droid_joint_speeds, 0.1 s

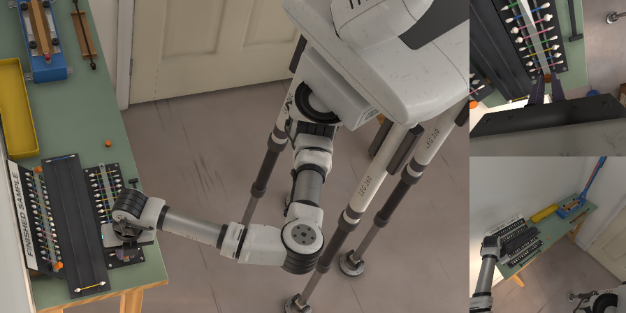R joints -47 99 91 103 82 87 59, 741 -41 847, 1 -1 -100, -91 42 -1, 14. Torso joints 548. Camera 1195 551 2441, -44 -34 -83, -77 62 15

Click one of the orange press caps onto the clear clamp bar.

[0.00, -0.03, 0.04, 0.00, 0.04, -0.03, 0.00, 1.00, 0.000]
